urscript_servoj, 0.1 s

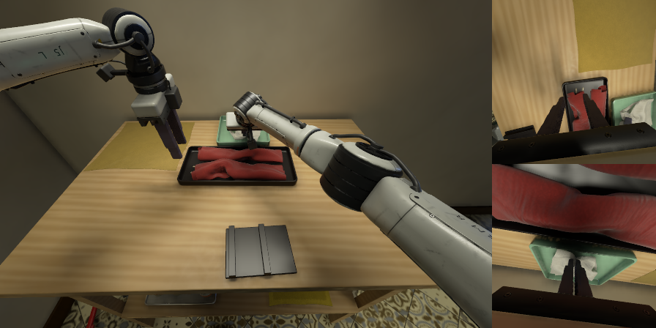R joints 79 -11 -74 26 41 -54 44, 774 -2 26, 68 2 -74, -2 100 1, 4. L joints 106 34 -97 81 -80 88 138, 553 179 128, 10 -5 -99, 99 2 10, 45. Torso joints 315. Base. Head 0 43. Camera 152 0 440, 73 0 -68, 0 -100 0
servoj([1.3706, -0.1834, -1.2879, 0.4602, 0.7105, -0.9446, 0.7753]) # right
rq_move(246) # right
servoj([1.8437, 0.5920, -1.6886, 1.4188, -1.3944, 1.5342, 2.4068]) # left
rq_move(165) # left
set_torso([0.315])
set_base([0.000, 0.000, 0.0000])
set_head([-0.0008, 0.7517])

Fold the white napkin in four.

servoj([1.3823, -0.1773, -1.2796, 0.4734, 0.7162, -0.9667, 0.7698]) # right
rq_move(255) # right
set_base([0.000, 0.000, 0.0001])
